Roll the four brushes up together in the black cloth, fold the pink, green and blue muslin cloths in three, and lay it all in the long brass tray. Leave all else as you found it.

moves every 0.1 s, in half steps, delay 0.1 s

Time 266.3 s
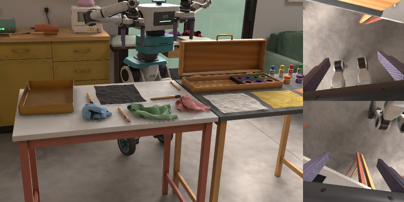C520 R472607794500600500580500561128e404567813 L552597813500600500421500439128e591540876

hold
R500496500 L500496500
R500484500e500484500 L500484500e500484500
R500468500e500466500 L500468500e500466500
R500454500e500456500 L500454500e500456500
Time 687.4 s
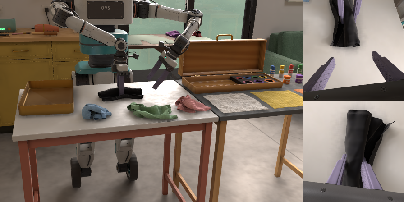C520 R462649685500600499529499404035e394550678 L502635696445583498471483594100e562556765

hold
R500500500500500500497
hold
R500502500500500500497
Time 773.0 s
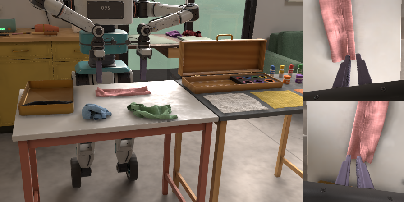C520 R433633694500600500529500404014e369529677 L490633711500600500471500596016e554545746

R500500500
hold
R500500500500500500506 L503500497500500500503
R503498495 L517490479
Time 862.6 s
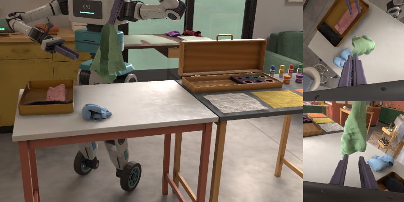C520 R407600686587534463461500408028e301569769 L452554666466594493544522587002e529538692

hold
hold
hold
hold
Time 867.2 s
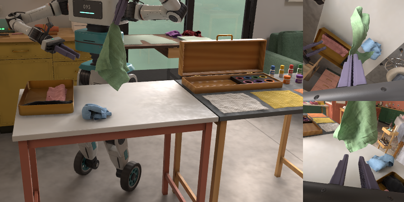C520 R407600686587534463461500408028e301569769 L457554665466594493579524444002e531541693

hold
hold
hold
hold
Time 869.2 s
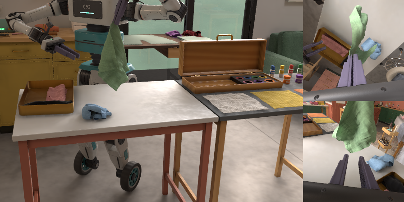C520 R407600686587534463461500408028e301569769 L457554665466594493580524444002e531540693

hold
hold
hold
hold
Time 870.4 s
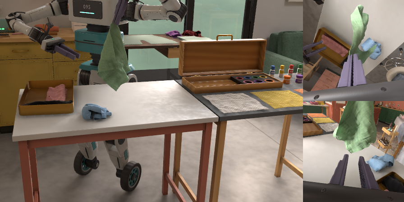C520 R407600686587534463461500408028e301569769 L457554665466594493580524444002e531540693

hold
hold
hold
hold
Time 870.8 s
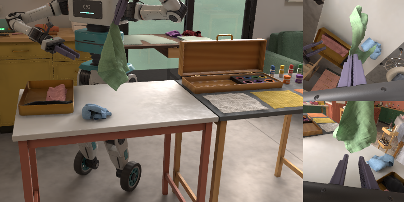C520 R407600686587534463461500408028e301569769 L457554665466594493580524444002e531540693

hold
hold
hold
hold
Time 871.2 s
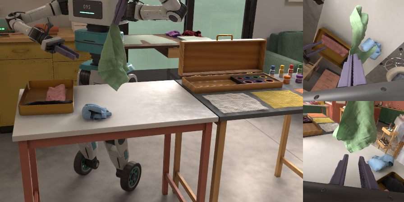C520 R407600686587534463461500408028e301569769 L457554665466594493580524444002e531540693

hold
hold
hold
hold
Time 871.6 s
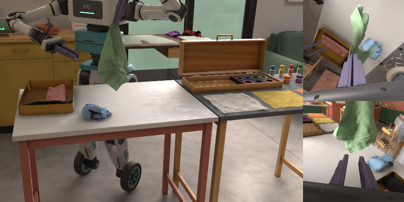C520 R407600686587534463461500408028e301569769 L457554665466594493580524444002e531540693

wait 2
L500500500502498499500
L500500500502494501500
L500500500502490501500
L500500500504488501500
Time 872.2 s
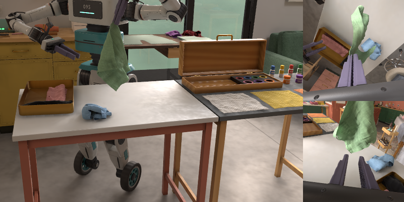C520 R407600686587534463461500408028e301569769 L457554665466594493582526449002e531541694

L499500498504488501500
L498500499506486500500
L498500499506482500500
L498500499506480500500
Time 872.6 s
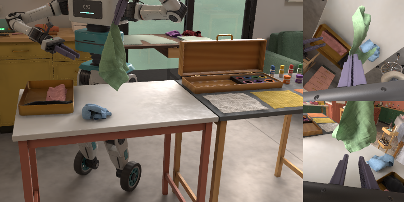C520 R407600686587534463461500408028e301569769 L457554664467594493587528459002e530540693

L499500498507480502500
L499500498507478502500
L499500498509476502500
L498500499509476502500
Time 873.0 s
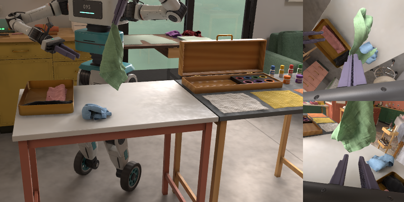C520 R407600686587534463461500408028e301569769 L457554664466594493591531474002e530540693

L498500499509474502500
L498500499509474502500
L498498499511472501500
L498498499511472503500
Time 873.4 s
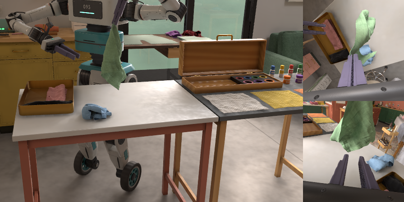C520 R407600686587534463461500408028e301569769 L456554664466594493594533494002e530540692

L498500499511470503500
L498502499511470501500e503496503
L498500499511470501500
L497498497511468503500
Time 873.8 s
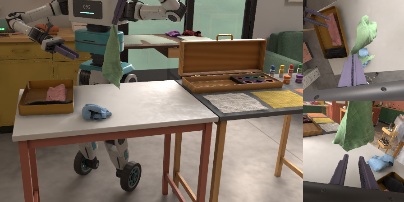C520 R407600686587534463461500408028e301569769 L456554663467594493592534519002e530539692

L497500497511468503500
L498502499511468501500
L496500499511468501500
L496500499511466503500
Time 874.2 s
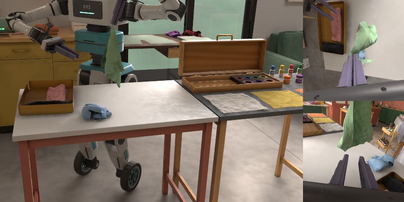C520 R407600686587534463461500408028e301569769 L455554663467594493584533544002e529539692

L497500497511466503500
L499500498511468503500
L499500498509480502500
L500500500
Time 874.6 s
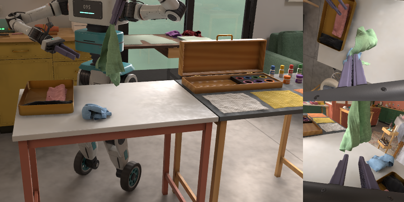C520 R407600686587534463461500408028e301569769 L455554662466594493570530565002e529539692

hold
hold
hold
hold
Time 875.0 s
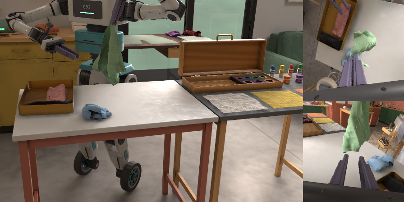C520 R407600686587534463461500408028e301569769 L455554662466594494569530566002e529539692

L498500499504486501500
L498500499509472502500
L498498499511466503500
L498498499513466503500
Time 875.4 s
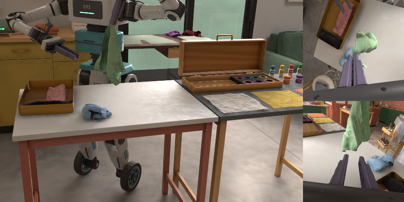C520 R407600686587534463461500408028e301569769 L454554662466594493560527576002e529539692

L497500497513466503500
L497500497511466501500
L498500499511468501500
L498500499511470503500e501494502
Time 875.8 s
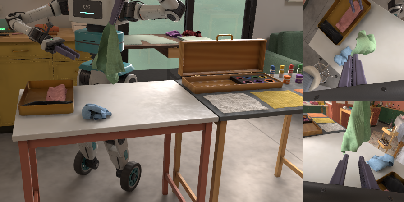C520 R407600686587534463461500408028e301569769 L454554662467594493537520591002e528539691

L498500499511470503500
L498500499511468503500
L498500499511470503500
L498500499511472501500
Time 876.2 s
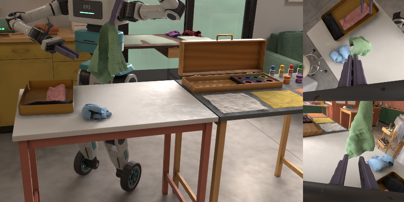C520 R407600686587534463461500408028e301569769 L453554661466594493514513598002e528538691

L498500499511472501500
L497500497509472502500
L498500499509474502500
L498500499509476502500
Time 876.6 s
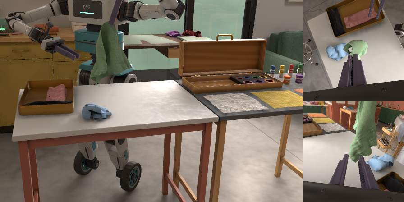C520 R407600686587534463461500408028e301569769 L452554661467594493491504599002e528538691

L498500499509478502500
L498500499509478502500
L498500499507478502500
L498500499507480502500
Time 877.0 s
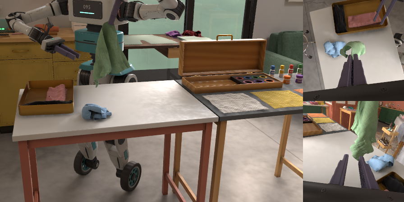C520 R407600686587534463461500408028e301569769 L452554660466594493474498597002e527538690

L498500501507482502500
L498500501506484500500
L499500498504486501500
L499500498504488501500
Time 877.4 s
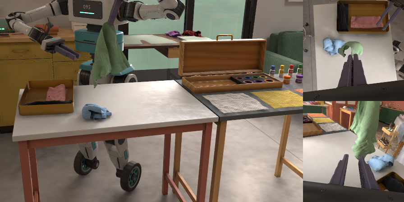C520 R407600686587534463461500408028e301569769 L451554660466594493462493592002e527537690

L500500500504490501500
L500500500502492501500
hold
L500500500500498500500
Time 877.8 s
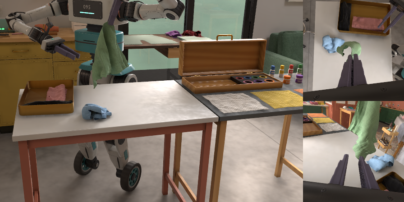C520 R407600686587534463461500408028e301569769 L452554660466594493457491590002e527538690

hold
hold
hold
hold
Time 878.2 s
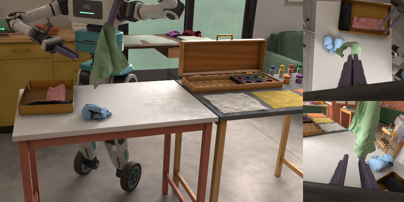C520 R407600686587534463461500408028e301569769 L451554660466594493457491590002e527537690

hold
hold
hold
hold
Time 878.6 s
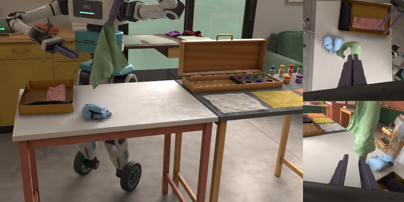C520 R407600686587534463461500408028e301569769 L451554660466594493457491590002e527537690

hold
hold
L500500500499494498500
L500500500499490496500
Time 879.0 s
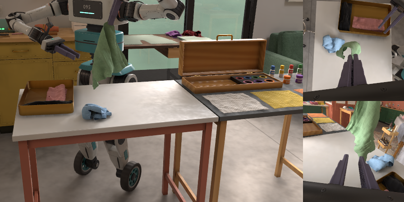C520 R407600686587534463461500408028e301569769 L451554660466594493456491589002e527537690

L500500500499488496500
L502500499502486499500
L502500499507484502500
L502500499507482502500e503496503
